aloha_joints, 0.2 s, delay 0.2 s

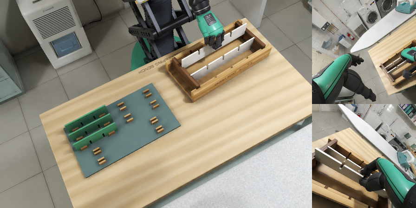R joints 132 32 -118 115 69 -63 89, 519 -43 100, 5 1 -100, 100 2 5, 0, tips 15 39 124, 24 54 125, 6 54 125, -10 43 56, -22 42 51. L joints 133 46 -72 102 90 -105 56, 456 149 385, 0 0 -100, -100 0 0, 96, tips 15 12 123, 21 -106 124, 4 -106 125, -13 -107 122, -28 -104 102. Torso joints 205. Camera 1148 -562 1038, -48 18 -86, 50 86 -9
[2.313, 0.794, -1.254, 1.780, 1.573, -1.839, 0.978, 1.00, 0.015, 0.012, 0.123, 0.021, -0.106, 0.124, 0.004, -0.106, 0.125, -0.013, -0.107, 0.122, -0.028, -0.104, 0.102, 2.301, 0.560, -2.058, 2.013, 1.198, -1.107, 1.557, 0.00, 0.015, 0.039, 0.124, 0.024, 0.054, 0.125, 0.006, 0.054, 0.125, -0.010, 0.043, 0.056, -0.022, 0.042, 0.051, 0.205]

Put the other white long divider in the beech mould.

[2.314, 0.794, -1.253, 1.779, 1.573, -1.840, 0.978, 1.00, 0.015, 0.012, 0.123, 0.021, -0.106, 0.124, 0.004, -0.106, 0.125, -0.013, -0.107, 0.122, -0.028, -0.104, 0.102, 2.248, 0.549, -2.090, 2.021, 1.115, -1.084, 1.617, 0.00, 0.016, 0.051, 0.120, 0.023, 0.049, 0.124, 0.006, 0.048, 0.122, -0.010, 0.043, 0.056, -0.022, 0.042, 0.051, 0.205]
